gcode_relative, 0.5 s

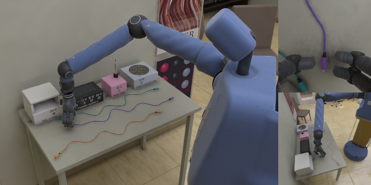R 910 -276 25, 0 0 -100, -25 97 0, 31, tips 0 -27 159, 15 26 160, -15 26 160. Base. Camera 80 1024 1257, 26 -79 -56, -95 -32 2

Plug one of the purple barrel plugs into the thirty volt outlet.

G91 G1 X1.1 Y0.2 Z-25.5 A0.1 B0.2 C0.7 S21.7
M100 (thumb) 0.0 2.1 -2.0
M100 (index) 0.0 -3.5 -0.7
M100 (middle) 0.0 -3.5 -0.7
